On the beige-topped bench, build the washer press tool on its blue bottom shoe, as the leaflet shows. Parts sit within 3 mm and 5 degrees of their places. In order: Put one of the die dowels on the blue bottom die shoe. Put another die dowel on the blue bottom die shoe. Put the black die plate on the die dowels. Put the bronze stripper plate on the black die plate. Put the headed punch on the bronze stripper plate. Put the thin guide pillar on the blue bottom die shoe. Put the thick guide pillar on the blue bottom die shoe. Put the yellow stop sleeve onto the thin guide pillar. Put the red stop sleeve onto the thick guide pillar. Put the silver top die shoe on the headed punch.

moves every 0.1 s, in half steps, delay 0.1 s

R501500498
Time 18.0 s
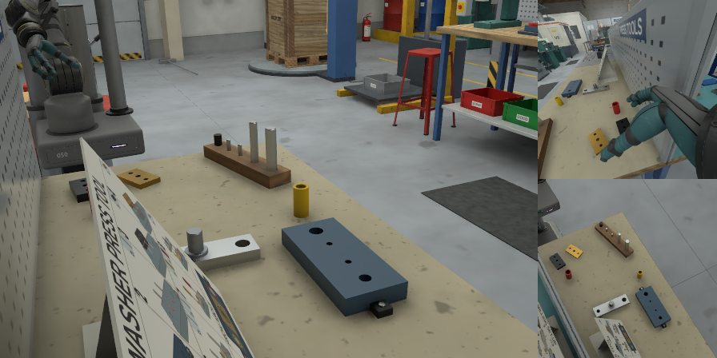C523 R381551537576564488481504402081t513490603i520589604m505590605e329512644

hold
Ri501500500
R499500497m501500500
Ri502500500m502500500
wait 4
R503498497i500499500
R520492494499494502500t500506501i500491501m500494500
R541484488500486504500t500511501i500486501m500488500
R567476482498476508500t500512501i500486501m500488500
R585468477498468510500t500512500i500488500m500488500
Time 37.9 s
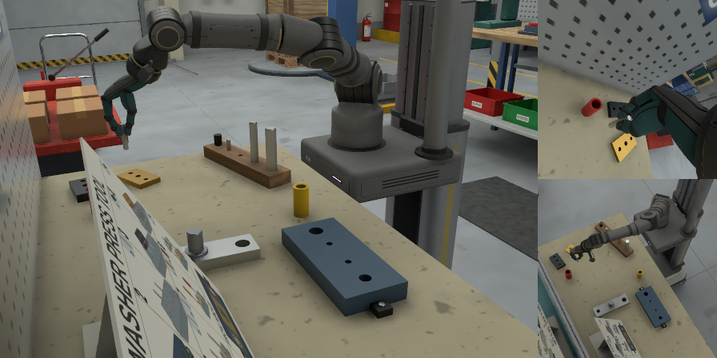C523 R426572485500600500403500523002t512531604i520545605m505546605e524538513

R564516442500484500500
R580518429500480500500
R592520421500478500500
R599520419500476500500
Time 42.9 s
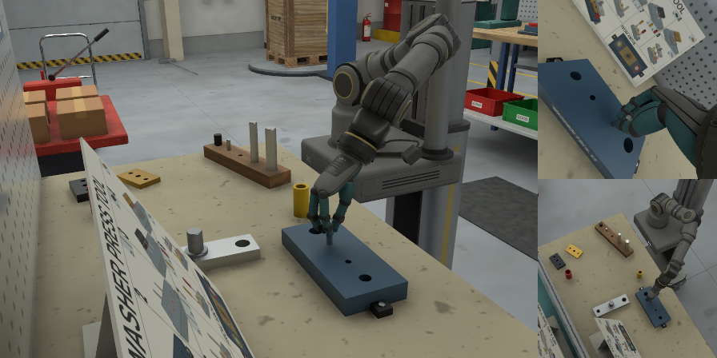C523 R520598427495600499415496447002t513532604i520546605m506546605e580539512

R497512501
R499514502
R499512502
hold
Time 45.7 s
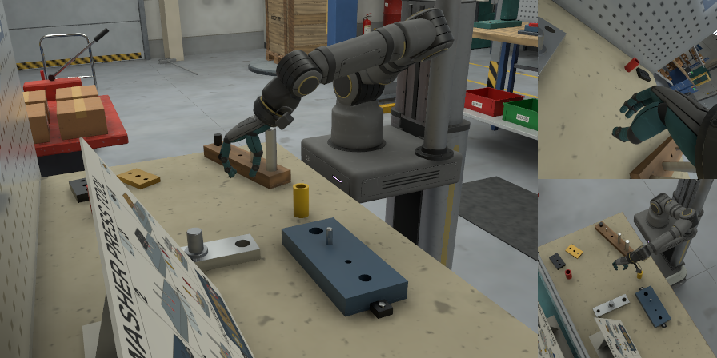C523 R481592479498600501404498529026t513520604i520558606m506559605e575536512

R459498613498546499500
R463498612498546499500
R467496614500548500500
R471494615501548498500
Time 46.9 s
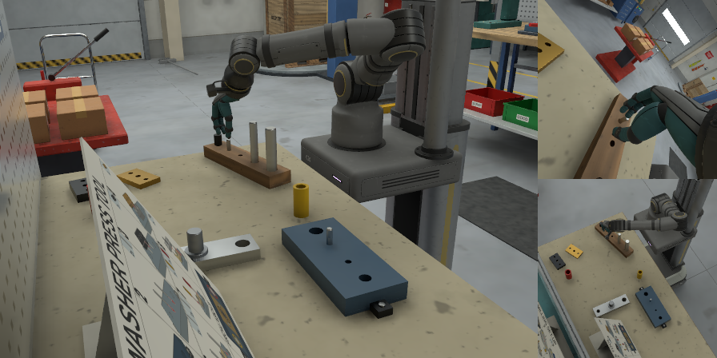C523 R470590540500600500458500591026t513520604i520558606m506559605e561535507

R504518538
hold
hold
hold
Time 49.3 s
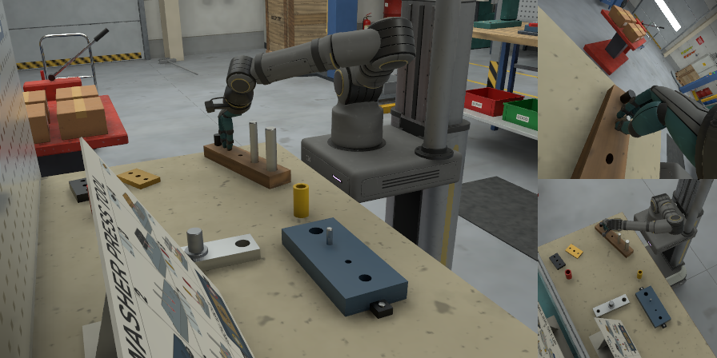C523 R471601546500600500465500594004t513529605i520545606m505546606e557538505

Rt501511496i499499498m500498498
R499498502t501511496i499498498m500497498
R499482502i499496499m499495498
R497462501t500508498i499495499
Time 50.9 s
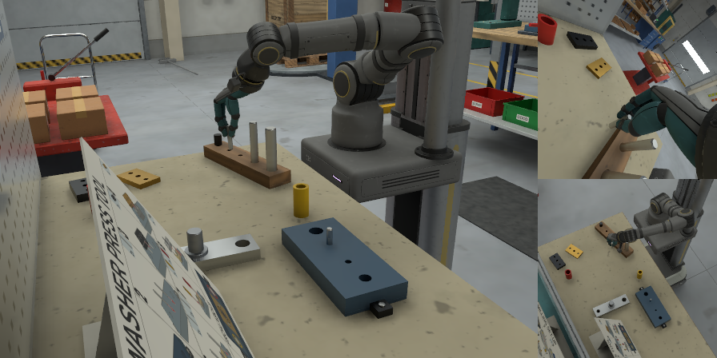C523 R476581505500600500426500568001t513533604i520546605m505547605e572534511

R536492374498454499500
R537494375498454499500
R540494378498454499500
R544494380498454499500
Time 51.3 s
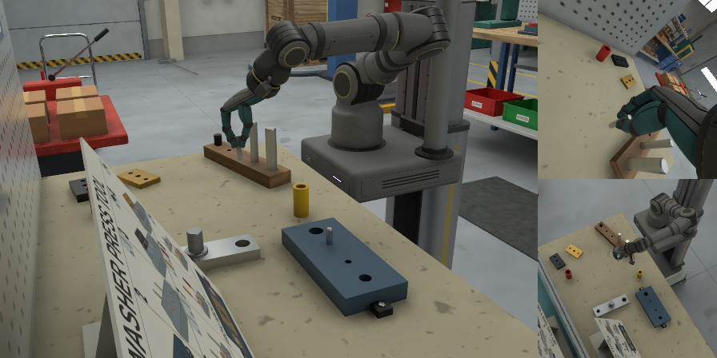C523 R483580483500600500411500545001t513533604i520546605m505547605e575535512

R546496381498454499500
R550496382498454499500
R553498384498454499500
R557498385498454499500e497512492
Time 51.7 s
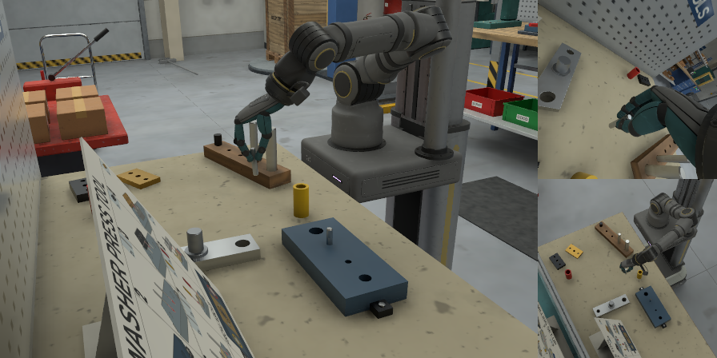C523 R493579459501600500401501515001t513533604i520546605m505547605e575535512

R559500386498454499500
R562502389498454499500t499507497
R566506391498454499500
R569508394498454499500
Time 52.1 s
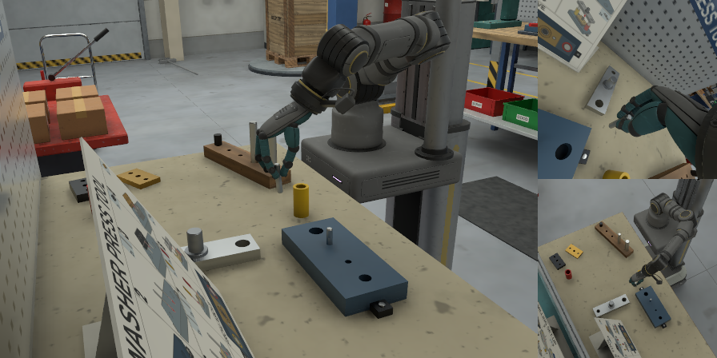C523 R504580439501600500401501487001t513533604i520546605m505547605e574537510

R574512396498454499500
R575518399498456499500
R577528406498458499500
R570540418498462499500
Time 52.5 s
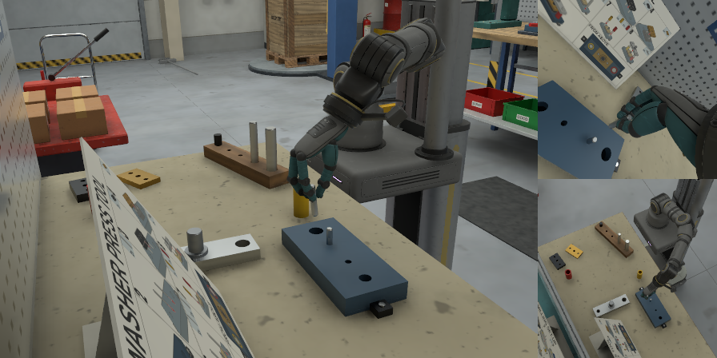C523 R517583421501600500408501461001t513532604i520545605m505547605e570541506

R554548442498472499500
R533548466498484499500
R514534486498492499500
R504516495
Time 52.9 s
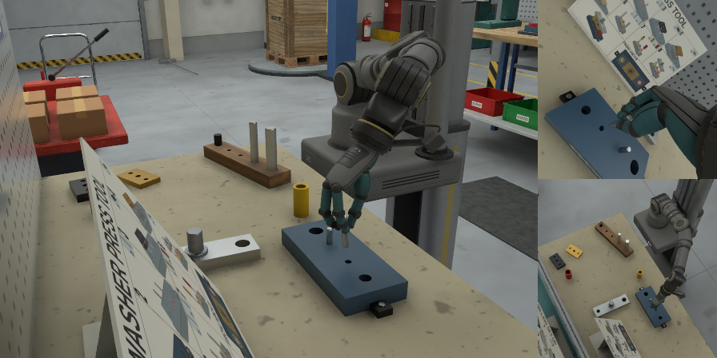C523 R525591413501600500414501450001t513532604i520545605m505547605e569546504

hold
hold
hold
R501502503499500504500
R502506505496500509500e527510502
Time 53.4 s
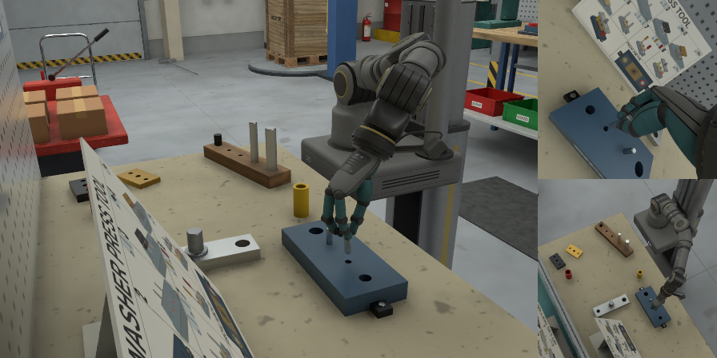C523 R525591413501600500414501449001t513532604i520545605m505547605e569546504

R506510507495500513500
R504510506495500513500
R505510504496500509500
R501510503498500506500
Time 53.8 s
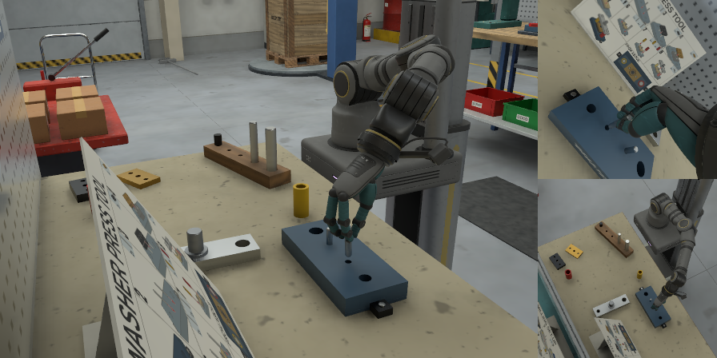C523 R526593413494600497414493449001t513532604i520545605m505547605e575548506

R499508502
hold
hold
hold
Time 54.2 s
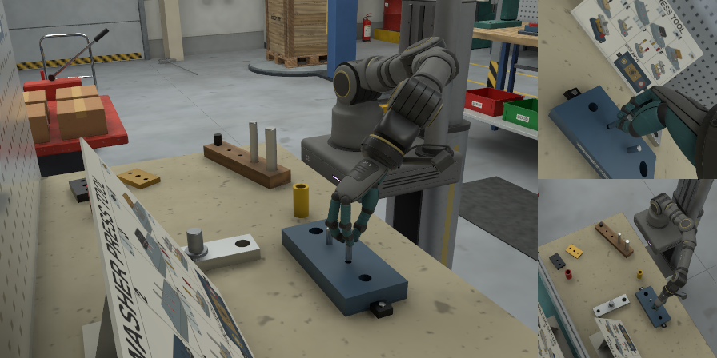C523 R526595413492600496414491449001t513532604i520545605m505547605e576549506

hold
R497500501
R497502501
R497504501
R499504504
R499504504t499507498i499496498m500495497
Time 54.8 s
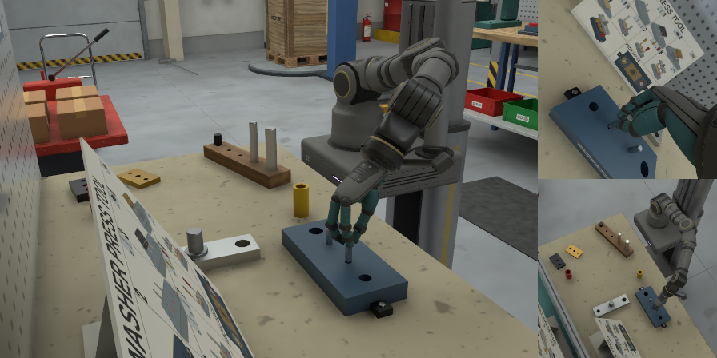C523 R526595413492600496414491449001t513532604i520545605m505547605e576549506

R499504502
R497506501
R497506501
R497508501
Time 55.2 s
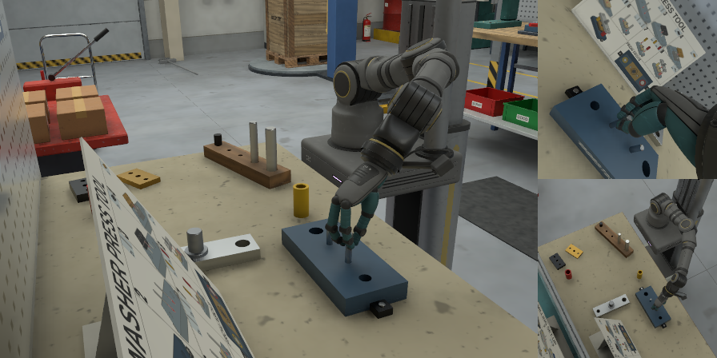C523 R526596414492600496414491449001t512532604i520545604m505547605e576549506

R499510502
R499512502
R499512502
R497512501
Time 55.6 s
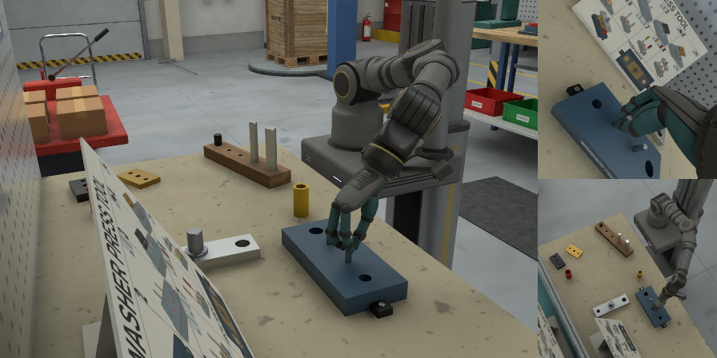C523 R527598414492600496414491449001t512532604i520545604m505547605e577550505

R497512501
R497512501
R499512502
hold
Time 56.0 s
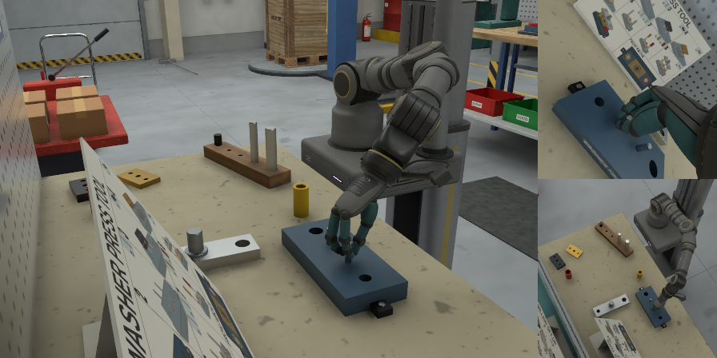C523 R526601414492600496414491449001t512532604i520545604m505547605e577551505

hold
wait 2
R497500501t500504499i499498500m500498499
Rt500499500i500499500m500499500
Ri500501500m500501500
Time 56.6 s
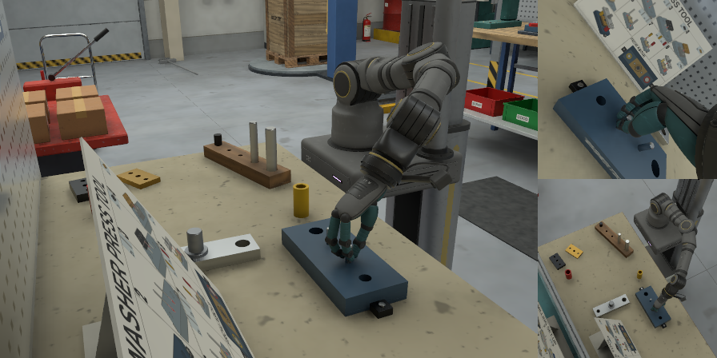C523 R526601413492600496414491449002t512532604i520545605m505547605e577551505

R499496502t500498500i500502500m500502500
R499480502t500498500i500503500m500503500
R500460504t500497500i500503500m500503500
R493444506t500492500i501510500m500509500
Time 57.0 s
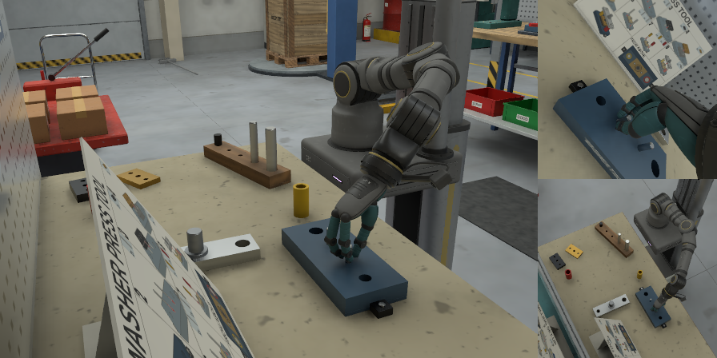C523 R527600414492600496414491449007t512529604i520548605m505550605e577550506

R480436511500502500500t500487500i500515500m500513500
R449436520t500483500i500517500m501517500
R418438532503504499500t500481500i499519500m501518500
R394448544t500481500i500518500m501518500
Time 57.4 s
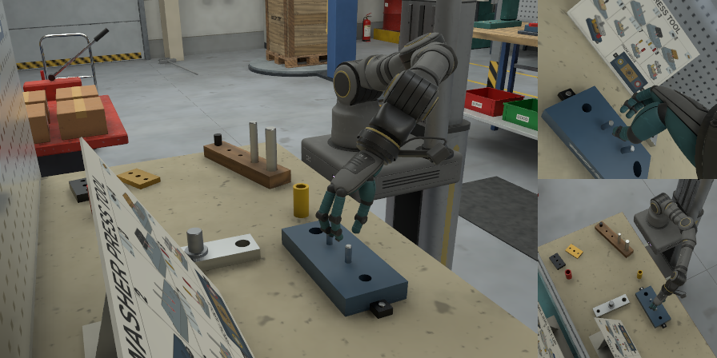C523 R522589416492600496414491450037t512515605i520564605m505565605e574544507

R385456551504504500500i500513500m500512500
R382466556e462470502
R382474558503502499500
R382480562503502499500
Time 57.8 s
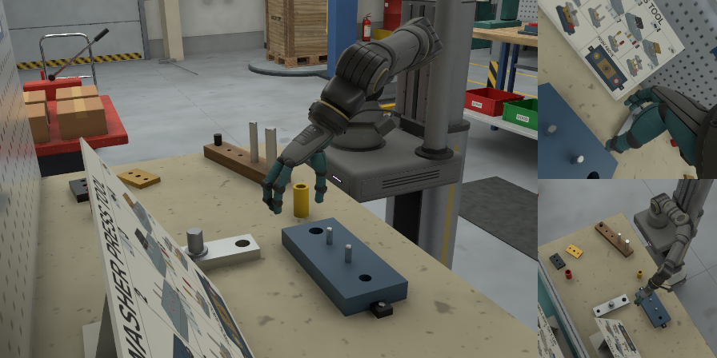C523 R502582424493600499413493451067t512500605i520579605m505579605e567538507

R381482564503502499500
R384486568504502500500
R384488568
R385492570504502500500
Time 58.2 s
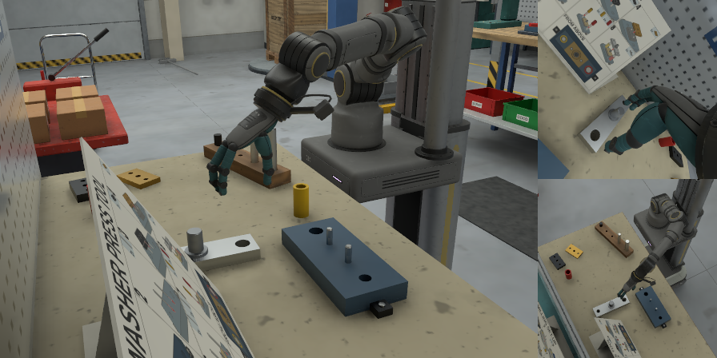C523 R482579435493600501412495452068t512499604i520579605m505580605e558533509

R387494571
R388498574503502499500
R389498576e440492510
R391502579503502499500
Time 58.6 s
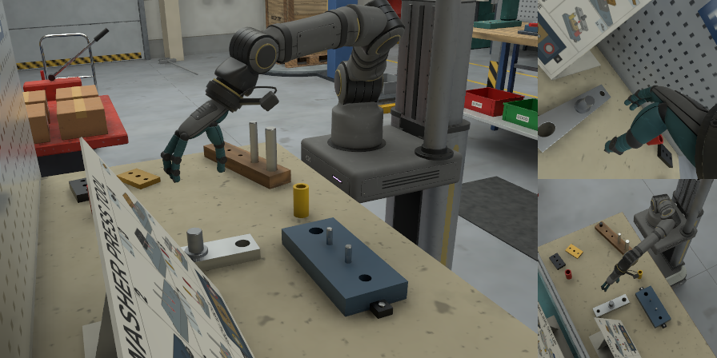C523 R462578447494600503412496453068t512499604i520579605m505580605e547530510

R392502580
R394506580504500501500
R394508582502500501500
R395512583503500499500
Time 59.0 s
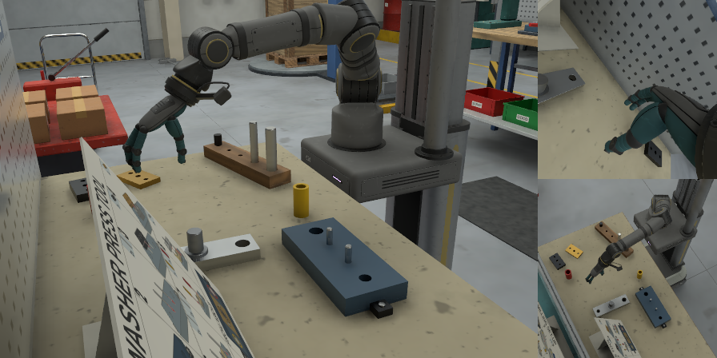C523 R444579461494600505412497453068t512499604i520579605m505580605e535530513

R397514586503500499500
R398518586
R400520587502498501500
R402526588e423532531
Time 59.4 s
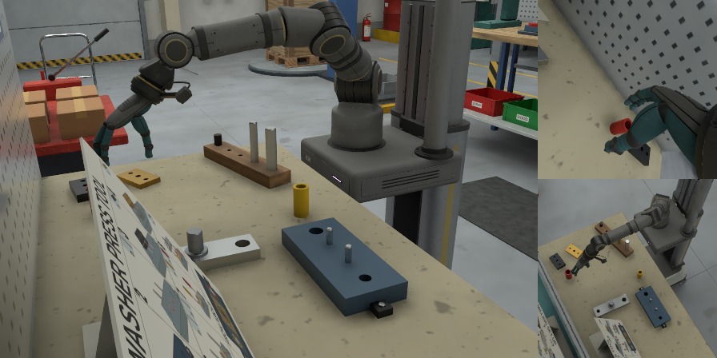C523 R426582475495600506412498453068t512499604i520579605m505580605e520533518

R404528589502498501500
R408536590
R411542587503498499500
R419554584
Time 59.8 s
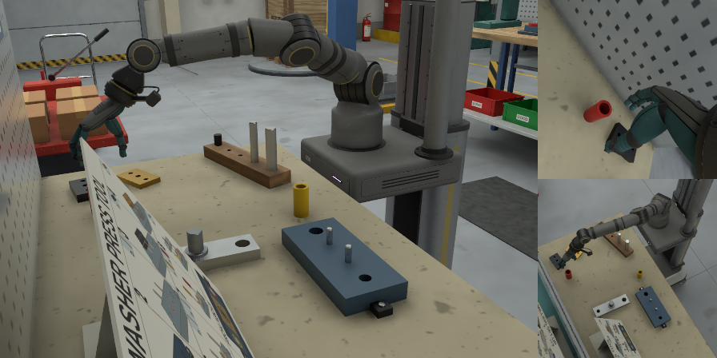C523 R409587490495600508412499452068t512499604i520579605m505580605e507540525

R430560573
R450562555
R469554535
R485536516
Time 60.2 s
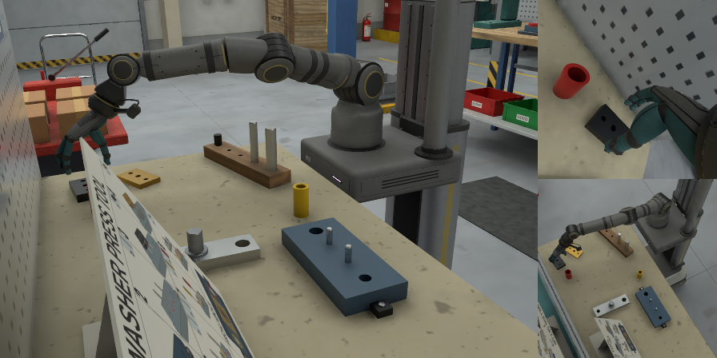C523 R398598502496600508413500451068t512499604i520579605m505580605e497550532

R495518507502500501500
hold
hold
hold
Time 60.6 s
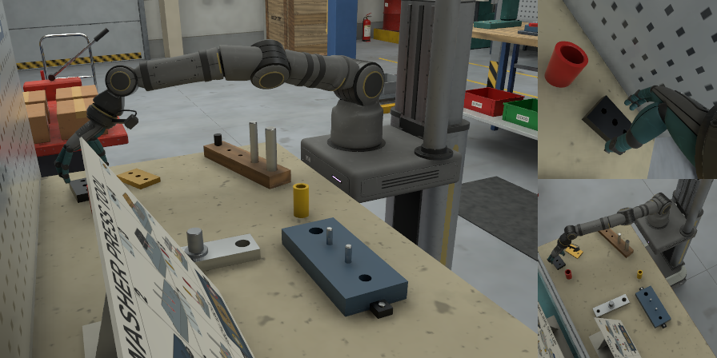C523 R397601503495599509413500451068t512499604i520579605m505580605e496551533

R499498502
hold
R497504501t501502500i500499500m500499500
R494516498499498502500t501507501i500496501m500497500
R493528497t500502500i500499500m500499500
R494532500t500505500i500497500m500497500
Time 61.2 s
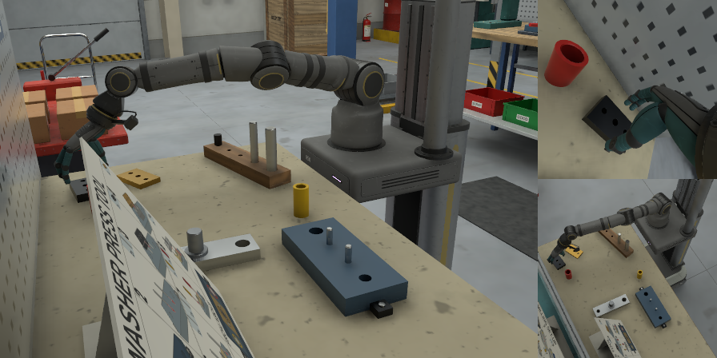C523 R396603503495599509413500451063t513502605i520577606m505578605e496553533

R495530502t500498499i500500499m501500500
R497524503t500498500m501500500
R499518504t500497500m500501500
Ri500501500
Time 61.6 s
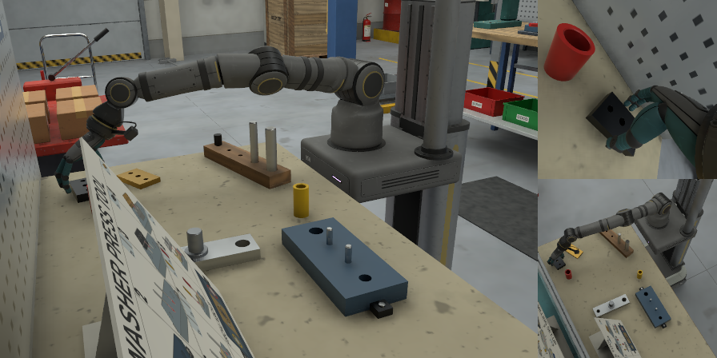C523 R395608503494599509413499451063t513502605i520577605m506577605e495555533

hold
hold
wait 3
R502498501
hold
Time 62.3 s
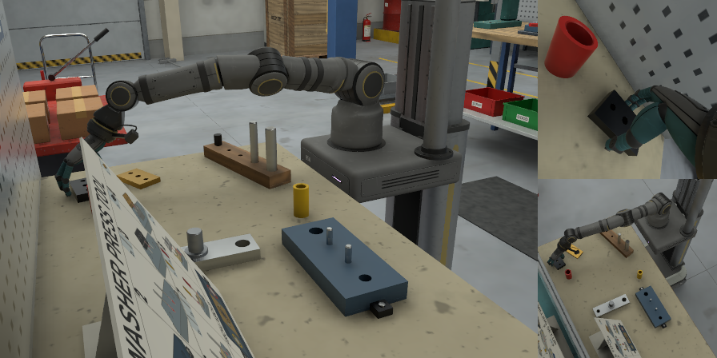C523 R395609503494599509413499451064t513501605i520578605m505578605e495555533

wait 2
Rt500502500i500496500m500497500
Rt500504500i500493500m500495500
Rt500504500m500495500
Rt500504500i500494500m500495500
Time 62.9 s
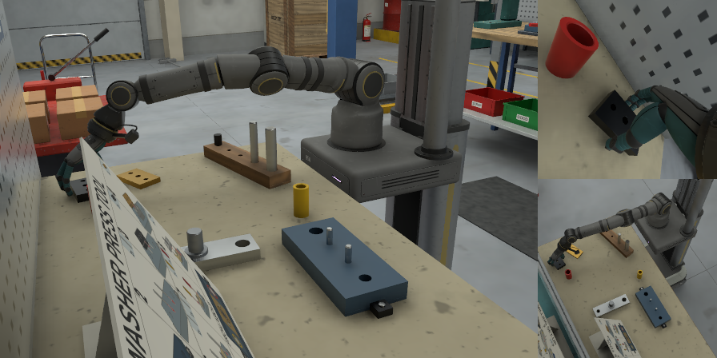C523 R395609503494599509413499451058t513503605i520573605m505574605e495555533

Rt500504500i500499500m500495500
Rt500504500m500499500
Rt500501500i500498500
Rt500511499i499492500m500494499
Rt501523497i499487499m500488498
Rt502530494i499483498m499484496
R500496500m499485497
R500476500t502531494i498482498m499483497
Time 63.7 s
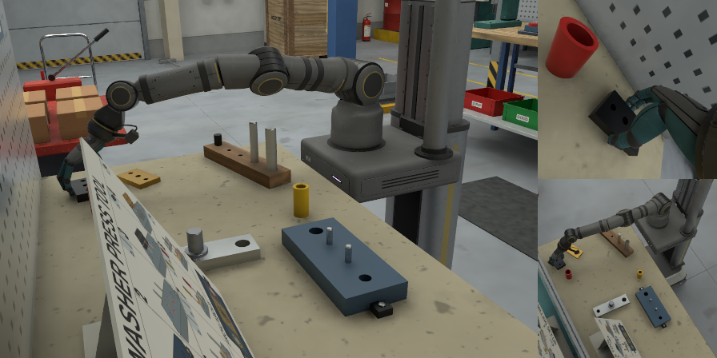C523 R395609503494599509413499451050t513508604i520571605m505571605e495555533

R503452499
R515418491t502531493
R532398480500502500500
R555390466500506500500e556426458
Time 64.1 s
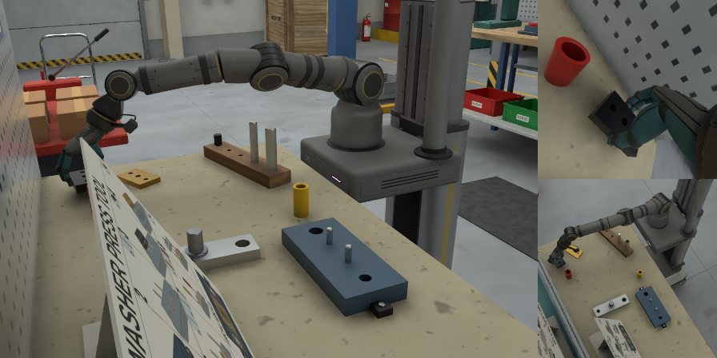C523 R397599502494599509413499451050t513507605i520570605m505570606e497549532

R575398453500510500500
R590412442500510500500
R599430436500510500500
R604444434500510500500
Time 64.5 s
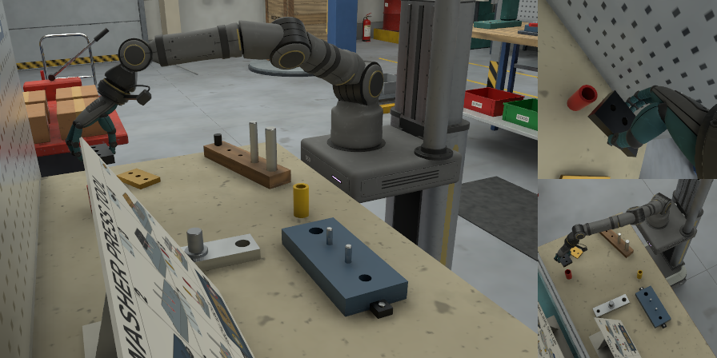C523 R411584492495599509410499456050t513507605i520570605m505570606e512536523

R608454431500510500500
R610462430501510498500
R611470428501508498500
R611476428501508498500
